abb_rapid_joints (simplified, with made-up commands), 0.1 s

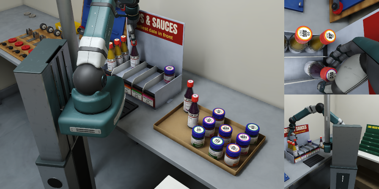R joints -86 43 75 49 -20, 105 604 234, 18 -39 -90, -21 88 -43, 43, tips 15 17 124, 24 76 125, 6 75 125. Torso joints 742. Base. Camera 390 -868 963, -14 80 -58, 99 15 -3
MoveAbsJ [-85.5,43.5,74.7,49.3,-20.1], v10, fine, tool0;
g_MoveTo 43.2;
Set_thumb [15.1,17.2,123.6];
Set_index [23.8,75.5,125.0];
Set_middle [5.9,75.4,125.0];
Set_torso [741.8];
Set_base [0.0,0.0,0.0];

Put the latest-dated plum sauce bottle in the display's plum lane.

MoveAbsJ [-85.5,43.4,74.5,49.6,-20.1], v20, fine, tool0;
g_MoveTo 43.3;
Set_thumb [15.2,17.4,124.6];
Set_index [23.8,75.7,125.0];
Set_middle [6.8,75.9,125.0];
